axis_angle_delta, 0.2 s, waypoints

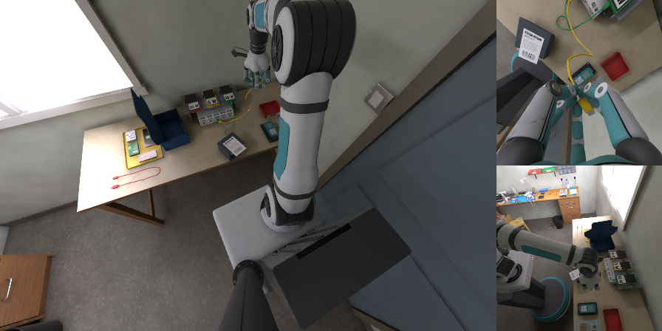R 592 -176 1196, 5 -3 -100, -16 -99 2, 20, tips 0 -14 145, 11 -3 144, 15 15 145, -15 14 145, -11 -3 144. Base. Camera 0 158 1692, 42 -21 -89, -44 -90 0

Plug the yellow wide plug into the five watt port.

position: 2.8 2.9 12.2; rotation: -0.22 -0.40 0.89 16.4; gripper: 0.4; thumb: 0.0 0.1 0.0; index: -0.1 0.0 0.0; middle: -0.5 0.0 -0.1; ring: 0.5 -0.1 -0.1; little: 0.1 0.0 0.0
base: 0.0 0.0 0.0
